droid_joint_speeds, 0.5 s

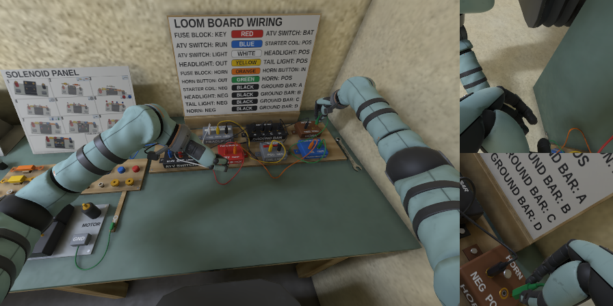R joints 62 45 -25 41 75 -67 3, 687 -417 91, 2 -10 -99, 98 18 1, 1, tips 12 29 104, 14 47 106, 6 38 53. L joints 55 38 -40 106 117 -75 -73, 440 -14 165, 46 -54 -71, 76 64 0, 12, tips 14 -22 91, 14 -57 91, 6 -37 63. Torso joints 280. Base. Head -5 43. Camera 122 -8 546, 66 -6 -75, -9 -100 1

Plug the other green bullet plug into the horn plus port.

[0.00, -0.04, -0.01, -0.05, -0.03, 0.05, -0.03, 1.00, 0.000, 0.000, 0.000, 0.000, 0.000, 0.000, 0.000, 0.000, 0.000, 0.00, 0.00, 0.00, 0.00, 0.00, 0.00, 0.00, 0.84, 0.000, 0.000, 0.000, 0.000, 0.000, 0.000, 0.000, 0.000, 0.000, 0.000, 0.000, 0.000, 0.000, 0.00, 0.00]
